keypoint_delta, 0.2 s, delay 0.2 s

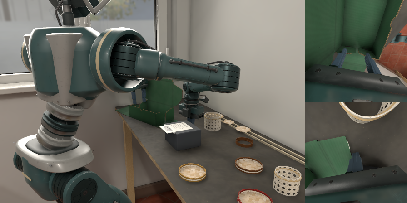R 167 442 1005, 0 100 1, 69 0 -73, 0. L -84 374 1275, 6 100 -5, -75 1 -66, 56. Base. Camera 454, -1 29 96, 100 2 0

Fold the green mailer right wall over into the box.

R494497508501500500501500500 L499515501492498495498501502 B500500500
